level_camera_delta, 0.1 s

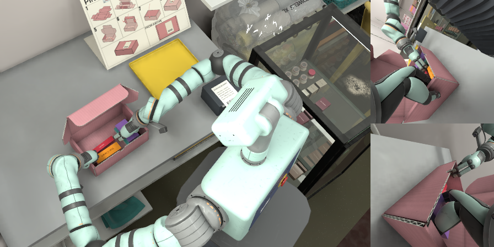R -117 1470 766, -18 91 37, -80 8 -59, 47, tips 13 9 104, 18 68 105, 4 69 105. L -234 1438 627, -16 97 18, -71 2 -70, 3, tips 12 -32 104, 17 -47 105, 3 -49 105. Base. Camera 2340, 6 87 48, 100 -7 0

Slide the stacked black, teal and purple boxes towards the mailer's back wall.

R493500509504500503485t501514499i500490500m500495500 L500500500500500500497t505469481i499523488m502512494 B500500500
